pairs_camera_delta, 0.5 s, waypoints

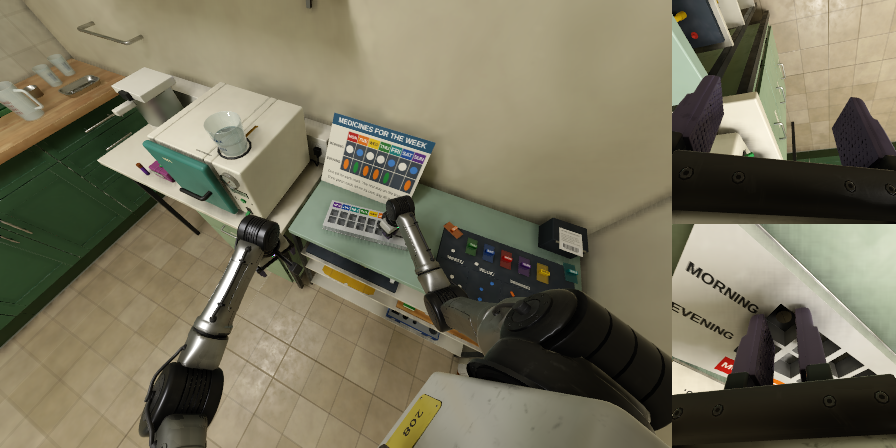R 213 33 895, 0 50 86, -82 50 -29, 21. L -180 107 675, 0 50 87, -74 58 -34, 94. Base. Camera 1715, 0 -50 -87

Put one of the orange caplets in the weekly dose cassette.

R: position x=+15 y=-5 z=-25 grip=-1 | L: position x=+0 y=+0 z=+0
